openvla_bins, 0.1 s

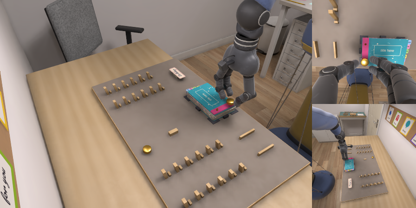R 244 -24 745, 3 75 66, -48 -57 66, 28, tips 0 -25 177, 15 25 178, -15 25 178. Base. Camera 571, -3 -74 -67

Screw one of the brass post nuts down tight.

128 128 129 128 99 103 46 128 128 128 128 128 128 128 128 128 128 128 128
